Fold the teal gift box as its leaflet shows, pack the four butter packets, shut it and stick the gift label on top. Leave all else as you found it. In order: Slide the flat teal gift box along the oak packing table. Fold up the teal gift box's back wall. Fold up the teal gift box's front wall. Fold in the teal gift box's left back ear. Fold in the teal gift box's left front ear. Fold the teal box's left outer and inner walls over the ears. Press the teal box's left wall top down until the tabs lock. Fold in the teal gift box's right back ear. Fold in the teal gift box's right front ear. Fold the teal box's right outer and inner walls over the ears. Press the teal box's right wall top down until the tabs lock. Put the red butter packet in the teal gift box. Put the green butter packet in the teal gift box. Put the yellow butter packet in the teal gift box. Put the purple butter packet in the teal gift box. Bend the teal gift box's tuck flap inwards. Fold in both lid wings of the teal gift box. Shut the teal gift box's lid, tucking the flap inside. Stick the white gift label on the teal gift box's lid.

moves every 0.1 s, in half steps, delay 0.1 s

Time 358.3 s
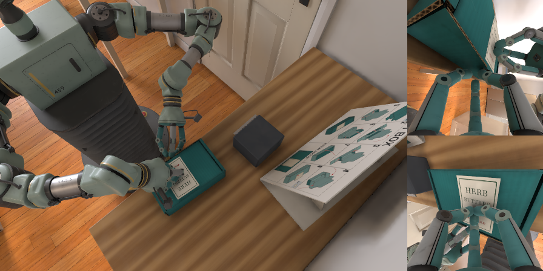C564 R465681307540588526409541499000t500490645i507501644m494501645e371639289 L460690327494541409528413459013t500514647i513493646m487493647e493665444

R470512541
R472512539i499506501
R478512529
R486508517
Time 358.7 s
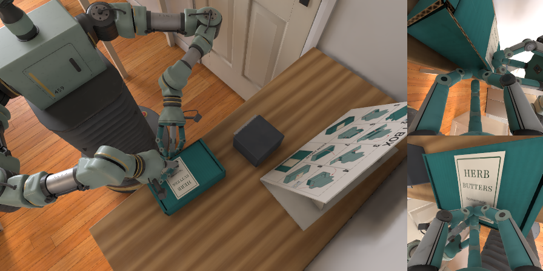C564 R461681312540588526409541498000t500490645i507501643m494501645e369640287 L460690327494541409528413459013t500514647i513493646m487493647e493665444

R493494505m503502500
R502480494 L496496502t500504500i503498500m497498500
R522476466 L487488518t500513500i510494500m490493500
R541478437 L480474533t500515500i513493500m487492500
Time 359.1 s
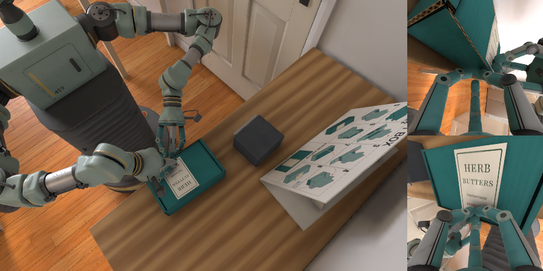C564 R461680313539588526409540499001t500491645i507505645m494504646e369639287 L460690327494541409528413459016t500516647i514492646m486492647e492665444

R552486418t500510494i487495492m515493490 L492456540503500503500
R555494415t500495501i503503502m501500500 L511440539507500504500
R543506432m501501501 L531430535510500506500
R527522457t500493502i504504503m500501501 L541424535512500508500i501499500
